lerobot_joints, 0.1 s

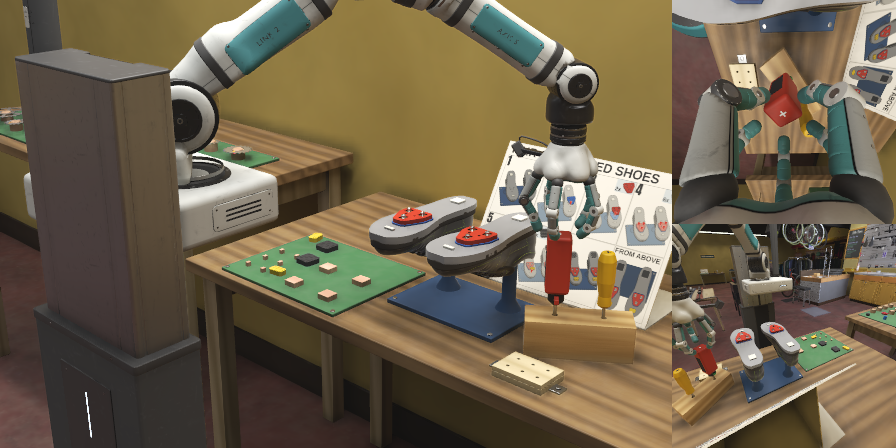R joints 39 46 79 0 56 17, 556 -400 234, 0 0 -100, 56 -83 0, 62, tips 0 -39 146, 37 -12 147, 23 31 146, -23 31 146, -37 -12 146. Torso joints 763. Base. Camera -800 -1197 809, 66 66 -35, 70 -71 -2
{"j1.pos": 38.9, "j2.pos": 45.5, "j3.pos": 78.7, "j4.pos": -0.2, "j5.pos": 55.8, "j6.pos": 16.9, "grip.pos": 39, "thumb_x.pos": 0.0, "thumb_y.pos": -39.1, "thumb_z.pos": 146.3, "index_x.pos": 36.9, "index_y.pos": -11.7, "index_z.pos": 146.6, "middle_x.pos": 22.8, "middle_y.pos": 31.4, "middle_z.pos": 146.4, "ring_x.pos": -23.1, "ring_y.pos": 31.4, "ring_z.pos": 146.2, "little_x.pos": -36.9, "little_y.pos": -12.3, "little_z.pos": 146.4, "t1.pos": 763.4, "forward.pos": 0.0, "left.pos": 0.0, "turn_left.pos": 0.0}

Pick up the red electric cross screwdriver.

{"j1.pos": 38.9, "j2.pos": 48.5, "j3.pos": 78.9, "j4.pos": 0.0, "j5.pos": 52.6, "j6.pos": 16.7, "grip.pos": 39, "thumb_x.pos": 0.0, "thumb_y.pos": -39.0, "thumb_z.pos": 145.8, "index_x.pos": 37.5, "index_y.pos": -11.6, "index_z.pos": 146.5, "middle_x.pos": 23.1, "middle_y.pos": 31.8, "middle_z.pos": 146.4, "ring_x.pos": -23.2, "ring_y.pos": 31.8, "ring_z.pos": 146.3, "little_x.pos": -37.3, "little_y.pos": -12.5, "little_z.pos": 146.5, "t1.pos": 763.4, "forward.pos": 0.0, "left.pos": 0.0, "turn_left.pos": 0.0}
